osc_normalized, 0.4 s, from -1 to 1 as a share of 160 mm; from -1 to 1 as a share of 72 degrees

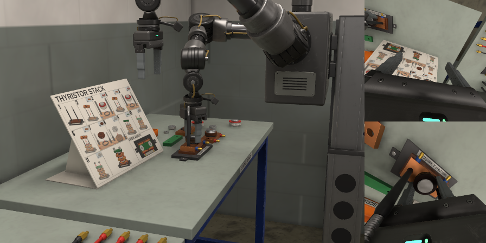R 414 1 57, 0 0 -100, -77 64 0, 55. L 449 311 328, 0 0 -100, 0 100 0, 110. Base. Camera -77 1574 487, 31 -92 -22, -95 -32 0

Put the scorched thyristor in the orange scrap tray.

[0.001, 0.002, 0.336, 0.000, 0.000, 0.000, 0.19, 0.000, 0.000, 0.000, 0.000, 0.000, 0.000, -1.00, 0.000, 0.000, 0.000]
